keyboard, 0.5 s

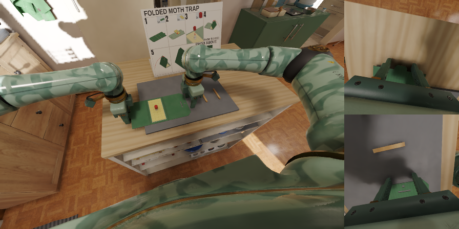R 85 421 349, 4 100 1, 30 0 -95, 55. L -199 429 270, -4 100 -2, -23 1 97, 54. Base. Camera 445, 0 84 54, 100 0 0

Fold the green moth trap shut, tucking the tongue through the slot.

R> a6 f2 s1 L> d1 f1 w1
